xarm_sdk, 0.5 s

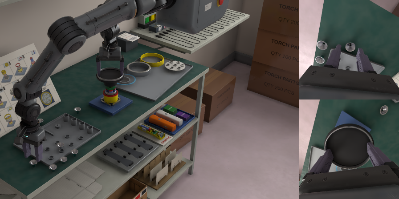R 336 100 173, -1 0 -100, 78 63 -1, 93. L 278 632 56, 0 1 -100, 98 19 0, 43. Base. Camera -791 1467 1125, 47 -71 -53, -82 -57 4
right.set_servo_cartesian([335.8, 100.2, 172.6, -179.6, -0.3, 128.8])
right.set_gripper_position(840)
left.set_servo_cartesian([278.3, 631.9, 55.9, 180.0, -0.3, 101.0])
left.set_gripper_position(388)
base.move(0.0, 0.0, 0.0)

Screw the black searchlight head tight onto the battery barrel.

right.set_servo_cartesian([335.0, 99.1, 140.7, -179.6, -0.3, 128.7])
right.set_gripper_position(850)
left.set_servo_cartesian([278.6, 631.5, 56.0, 180.0, -0.3, 101.0])
